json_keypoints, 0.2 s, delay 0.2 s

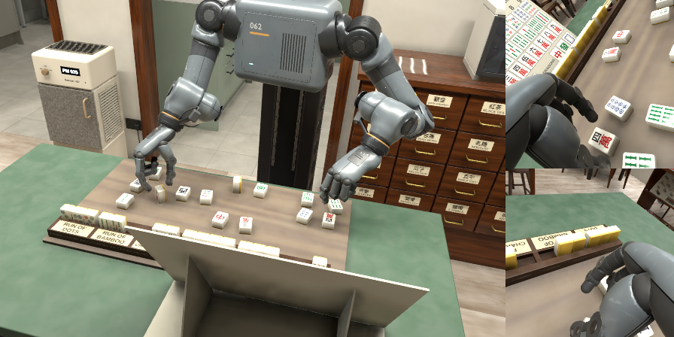R 574 -133 78, 20 27 -94, 71 -70 -4, 21, tips 17 20 123, 26 72 125, 6 44 75, -13 40 66. L 447 280 82, -3 -8 -100, -86 51 -1, 27, tips 17 -17 123, 26 -76 125, 6 -44 74, -13 -40 66. Base. Camera 1302 377 675, -79 -29 -53, -37 93 5
{"right": {"points": [549.9, -164.9, 191.1, 559.4, -118.6, 78.9, 588.8, -147.3, 77.1], "thumb": [16.9, 20.2, 123.3], "index": [25.8, 71.9, 124.9], "middle": [5.6, 43.6, 74.8], "ring": [-13.1, 40.3, 66.2]}, "left": {"points": [450.5, 289.6, 201.9, 427.0, 292.2, 82.0, 467.0, 268.5, 82.7], "thumb": [16.9, -16.7, 123.3], "index": [26.1, -75.5, 124.9], "middle": [5.6, -43.9, 74.5], "ring": [-13.1, -40.0, 66.5]}, "base": [0.0, 0.0, 0.000]}

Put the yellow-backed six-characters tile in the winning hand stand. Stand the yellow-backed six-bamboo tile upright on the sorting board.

{"right": {"points": [527.4, -175.0, 181.7, 540.7, -129.5, 69.6, 567.3, -160.8, 67.6], "thumb": [16.5, 20.6, 123.3], "index": [25.9, 72.0, 124.9], "middle": [5.6, 43.7, 74.9], "ring": [-13.2, 40.2, 66.2]}, "left": {"points": [412.4, 281.7, 178.2, 396.4, 294.0, 57.7, 429.2, 260.8, 59.0], "thumb": [16.5, -16.3, 123.3], "index": [26.1, -75.0, 124.9], "middle": [5.6, -43.9, 74.6], "ring": [-13.2, -40.0, 66.6]}}
